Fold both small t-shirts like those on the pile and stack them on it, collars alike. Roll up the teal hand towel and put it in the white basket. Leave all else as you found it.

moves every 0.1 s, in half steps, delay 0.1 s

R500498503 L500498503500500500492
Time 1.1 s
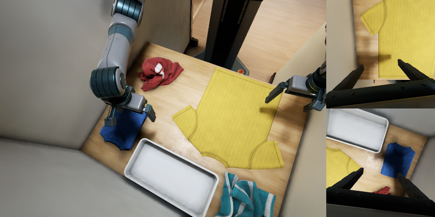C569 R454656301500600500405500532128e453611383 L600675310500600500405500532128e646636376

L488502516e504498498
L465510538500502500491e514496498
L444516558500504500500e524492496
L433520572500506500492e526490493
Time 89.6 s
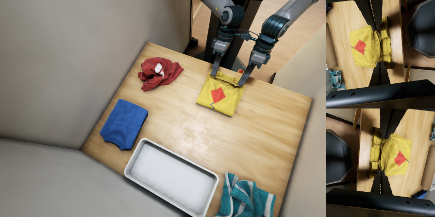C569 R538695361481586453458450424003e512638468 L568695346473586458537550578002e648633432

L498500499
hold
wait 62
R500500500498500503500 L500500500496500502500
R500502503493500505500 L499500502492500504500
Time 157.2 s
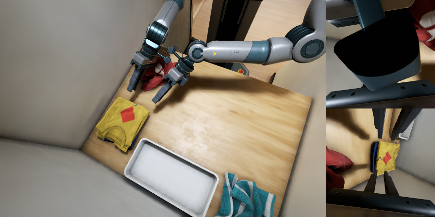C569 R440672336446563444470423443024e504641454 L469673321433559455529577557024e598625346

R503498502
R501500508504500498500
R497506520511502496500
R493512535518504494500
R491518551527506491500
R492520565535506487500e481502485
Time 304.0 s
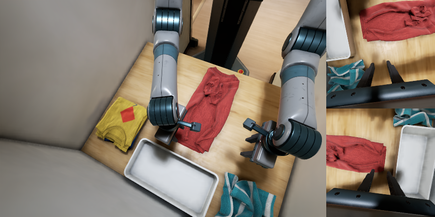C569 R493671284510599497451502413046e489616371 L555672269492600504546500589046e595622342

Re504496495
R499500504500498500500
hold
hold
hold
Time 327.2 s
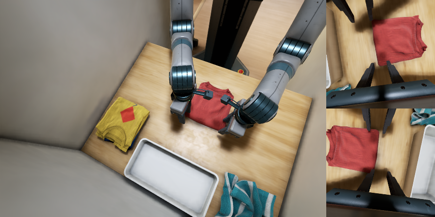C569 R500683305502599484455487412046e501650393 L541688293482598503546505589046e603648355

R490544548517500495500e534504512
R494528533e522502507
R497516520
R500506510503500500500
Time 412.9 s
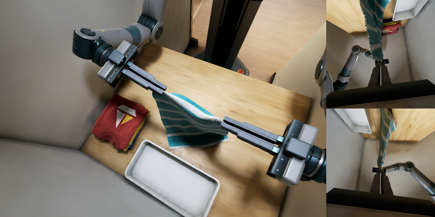C569 R486609302583521448553500585005e467644397 L523609279417521552447500415005e613621318

hold
hold
R498494499 L498494499
R496490492 L496490492
R492482484 L491482483
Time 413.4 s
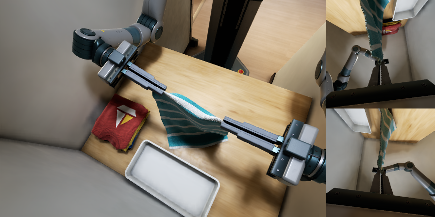C569 R486609302583521448553500585005e467644397 L523609279417521552447500415005e613621318

R487474475500500497500 L487474475498500499500
R483468466 L483468466
R480462461 L480462461497500498500
R478460457497500498500 L478460460
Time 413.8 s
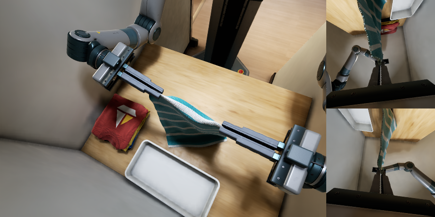C569 R484605298583520448553500585005e465641393 L521605274417521552447500415005e610617315

R478458457e485462450 L476458459498500496500
R478460460497502498500 L478460460
R480464464 L481464462
R485472470 L487472472498500499500
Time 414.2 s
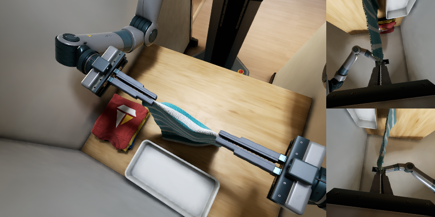C569 R480600291583518448553500585005e462636386 L517599268418523552447500415005e606607309

R489478479 L490478480
R494486488
R498490496498500499500
hold
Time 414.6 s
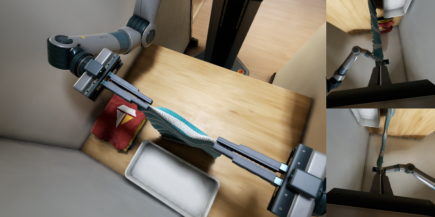C569 R478597288583518447553500584005e460633383 L516597264418524552446500416005e603601306

L502496501
hold
hold
hold
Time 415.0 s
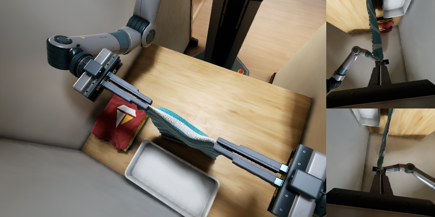C569 R478596287583517447553500585005e460632382 L516596264418524552447500415005e603600306

hold
hold
hold
hold
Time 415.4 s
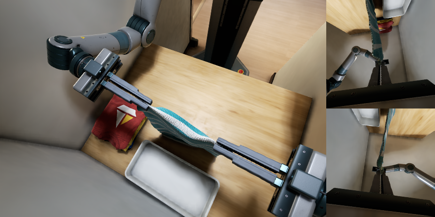C569 R478596287583517447553500585005e460632382 L516596264418524552447500415005e603600306

hold
hold
hold
hold
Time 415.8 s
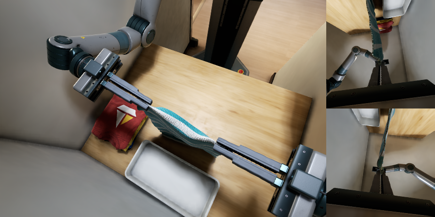C569 R478596287583517447553500585005e460632382 L516596264418524552447500415005e603600306

hold
hold
hold
hold
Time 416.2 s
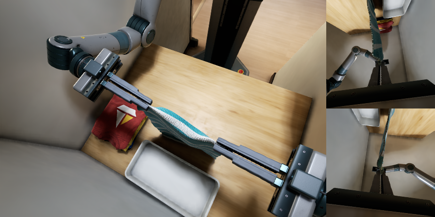C569 R478596287583517447553500585005e460632382 L516596264418524552447500415005e603600306

hold
hold
hold
hold
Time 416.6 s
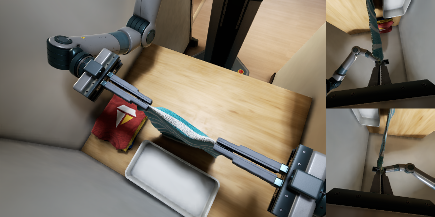C569 R478596287583517447553500585005e460632382 L516596264418524552447500415005e603600306

hold
hold
hold
L502496504e486494499
Le476496502
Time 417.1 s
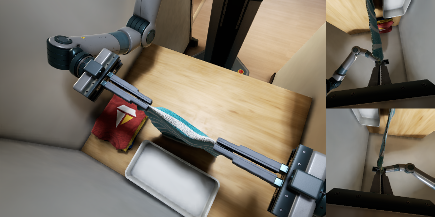C569 R478596287583517447553500585005e460632382 L516596264418524552447500415005e603600306

L500496503e465498506
Le459498506
L500498503
Le473496505
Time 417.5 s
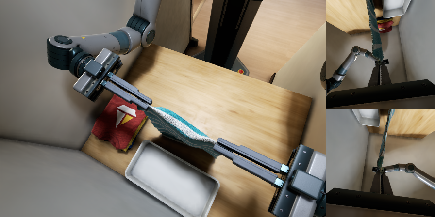C569 R478596287583517447553500585005e460632382 L516596264418524552447500415005e600601307

hold
L503498505
hold
L502498504
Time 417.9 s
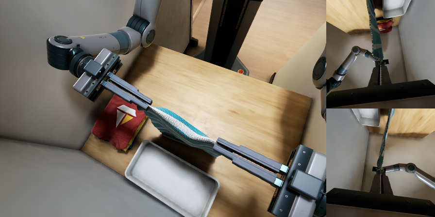C569 R478596287583517447553500585005e460633382 L515596264418524552447500415005e597602308

hold
hold
hold
hold
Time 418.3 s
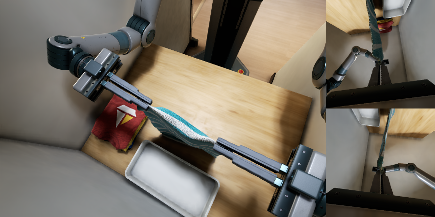C569 R478596287583517447553500585005e460633382 L515596264418524552447500415005e597602308

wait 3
R503504505 L505502507
R505510509 L507510511e512506501
R509522517 L509522517e525516504
R513530523 L512532524e535526507
R516540528498500499500 L515542530502500501500e543534510
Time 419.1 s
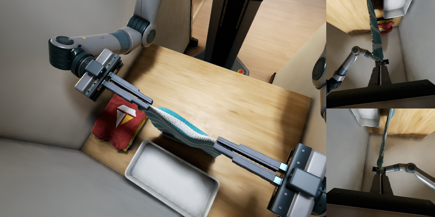C569 R479598288583517447553500585005e461634383 L516598265418524552447500415005e598603308

R517546531 L518546532e547538514
R518548532500500497500 L518550535e546538516
R518548532 L518548532500500503500e539536518
R517546531 L517544531502500501500
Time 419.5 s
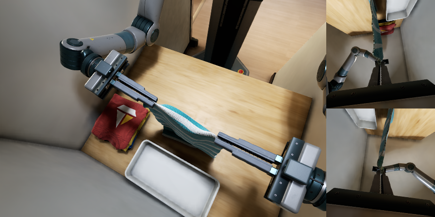C569 R481605292583516447553500585005e464639389 L518605269418523552447500415005e605610311

R515544530502500497500 L517542531504500501500
R513542528507500495500 L515540530508498496500
R513538528512502491500 L515540530512498494500
R515538527517504488500e525522527 L513538528517496491500
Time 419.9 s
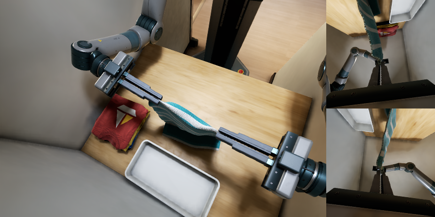C569 R483612297584516447553498584005e467643395 L520612273417522552447502415005e610616314

R516538528521504486500e526522525 L515538530523496487500
R516540528526504483500 L515540530528494484500
R515540530530506481500 L516540528530492481500
R515540530536506477500 L515540530534490479500
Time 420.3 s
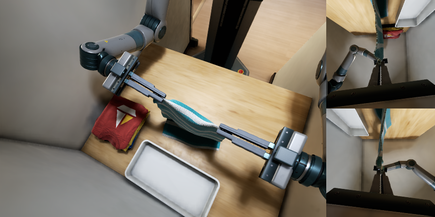C569 R485618301584515447555486583005e471647399 L522618277418522552450514415005e613621318

R513538528537506476500 L515538530538490477500
R515538527538506474500 L513536528540490475500
R513536525541508474500e523514526 L513536525540490475500
R513534525541508474500e524514524 L514534524540490475500
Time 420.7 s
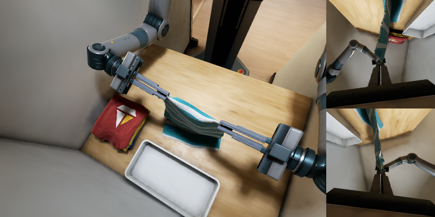C569 R487624305584515447554465576005e473650405 L524624281417522552457535417005e616625322

R513532525541508474500e524514521 L514532524541490474500
R512532524541506474500 L513530525541490474500
R513530523541506474500 L512530524541490474500e508520519
R511530521541506474500 L510528523540490475500e508518519
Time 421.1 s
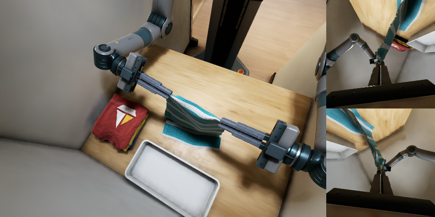C569 R489630308584515447551442564005e477652409 L526630284418522552468558425005e619629325

R511528521541508474500 L511528521540488475500e508516519
R511526521541508474500 L511528521541488474500e509514517
R511524521540508475500 L511526519540490475500e512512514
R509518515529504482500 L509520515529492482500e508508509
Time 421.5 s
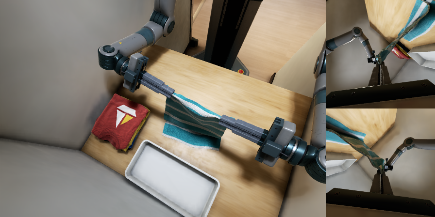C569 R490634311584514447543423547005e480654413 L528634288417522552481576438005e621632328

L505510509
hold
R500500503
R500498503501500498500
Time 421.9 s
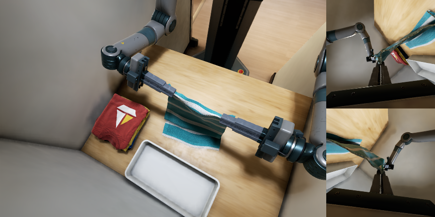C569 R492637313584515448538415536005e481654414 L529637289417521552489584447005e622633330

hold
R500498503
hold
hold
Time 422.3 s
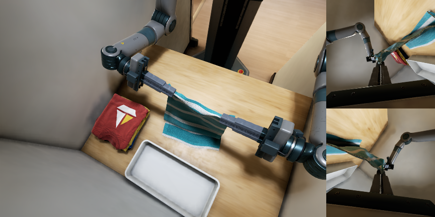C569 R491637313584514448537414536005e481654414 L529637289417521552489584448005e622633330

hold
R499498504
hold
hold
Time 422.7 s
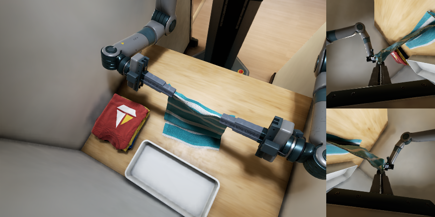C569 R491637313584514448537414536005e481654414 L529637289417521552489584448005e622633330

hold
hold
L500498503
L498498506501496498500
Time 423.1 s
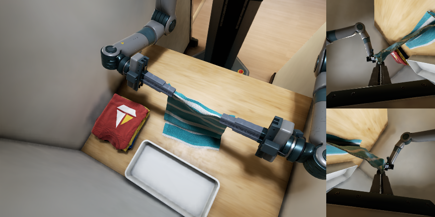C569 R491637313584514448537414536005e481654415 L529637289417521552489584448005e622633330

L497498510500490497500e492520524
R502498501 L496498515500482497500e488538544
L499498514497476498500e485550562
L504498511497472498500e487552569
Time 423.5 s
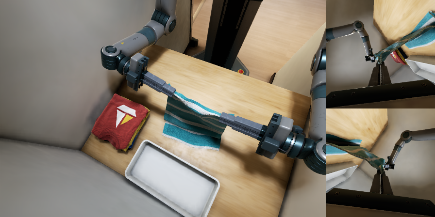C569 R491637313584514448537414536005e481654415 L528637290415523548493584447005e622635333

L511496506498472499500e489546563
L512498501501478498500e493532548
L509498502501486498500e493518528
hold
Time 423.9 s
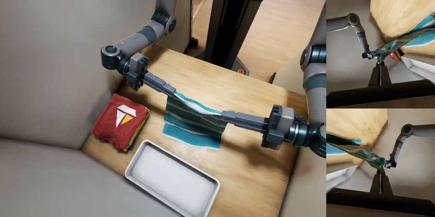C569 R491637313584514448537414536005e481655414 L529637291410524535501584446005e621643343

L502498501
hold
hold
hold
R502500504501502498500 L502498504503500500500
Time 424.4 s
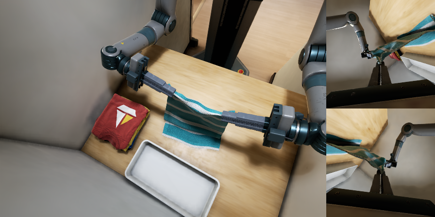C569 R491637313584514448537414536005e481654414 L529637291409524534503584446005e620644345

R502500504505502497500 L502500504504498498500
R502504507509502495500 L505504507510496497500
R504506508515502491500 L505506509515496494500
R504510511520504488500 L507510511522494492500
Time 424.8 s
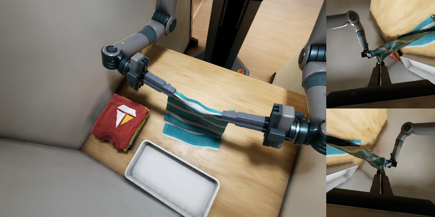C569 R491637313584514447536413534005e481655415 L530637291409524534503585448005e621644345

R507512513525504484500 L507512513527492491500
R508514516530506481500 L508516516533492487500
R509516517534506479500e514506511 L510516520537490486500
R510518520537506476500e519506512 L511518521541490484500
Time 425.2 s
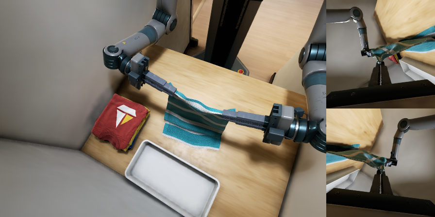C569 R492639315584514447530407522005e482655417 L531639293409524533509591459005e622645347

R510520520540506475500 L511520521544488483500
R510522520541506474500 L512520520545488485500
R510522520541506474500 L511522521545488485500
R511522521541508474500 L513522523545488485500e504512524
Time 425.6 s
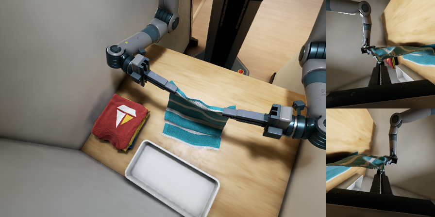C569 R493642317584514447520402505005e485656419 L532642295409524534518596478005e624647350

R511522521541508474500 L511522521544488483500
R511520521541508474500 L512520524545488482500
R510522520541506474500e517506514 L510522523545488482500
R510522520542506472500e519504512 L511520521546488483500
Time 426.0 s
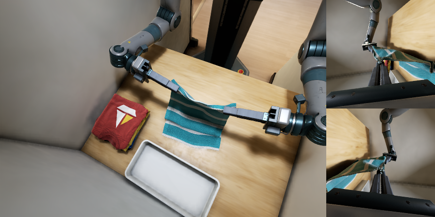C569 R495645320584514447506402483005e487657423 L534645298409524533526596503005e625649354

R511522519542506472500e519504512 L511522521546488483500
R510522520544506473500e516504515 L513522523545488485500
R511522521543506475500 L513522523545488485500
R511520521543508475500 L513520523544488483500
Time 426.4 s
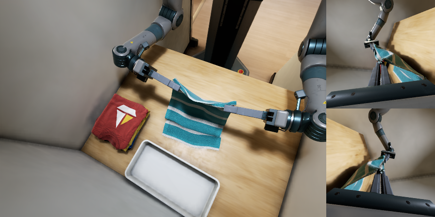C569 R496649323584514447489409459005e490658425 L535649302409524534535589530005e626650357

R511520521541508474500 L513520523545488482500
R510520520541508474500 L511520521545488482500e505508519
R510522520541506474500 L511522521546488483500
R510522520540506475500 L510522523545488485500
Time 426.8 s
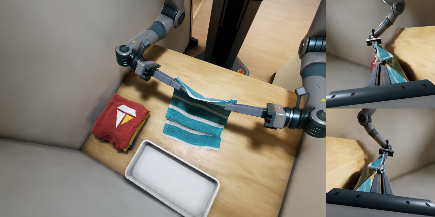C569 R498653326584514447475423441005e492659428 L537653305409525533540575552005e628652361

R510520520540506475500e514502511 L510520520542490485500
R508518519536506477500e517502511 L510518520538490487500
R508516516532506479500 L509516517535492487500
R507514513529504482500 L508514516530492488500
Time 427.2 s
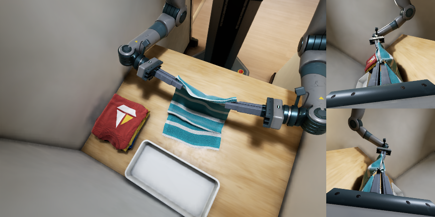C569 R499656328584514447465439429005e494659431 L538656308409524533541560569005e629653364

R506512512524504486500 L507510513526494490500
R505508509519502489500 L504508511519494492500
R504506508512502491500 L504506508514496495500
hold
